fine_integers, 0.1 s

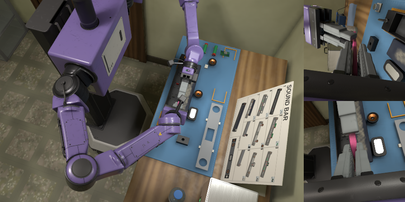R 427 -86 153, 0 72 -69, 100 0 0, 11. L 427 -36 155, 1 -96 -29, 0 29 -96, 15. Base. Camera 486 -544 1160, -16 40 -90, 95 31 -2
42710,-8597,15341,-17428,-17492,-7433,1106,42672,-3647,15483,-89,25208,-18694,1536,0,0,0

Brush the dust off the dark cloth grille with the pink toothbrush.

42712,-8605,15346,-17428,-17490,-7433,29,42672,-3636,15495,-94,25206,-18692,2,26,0,4
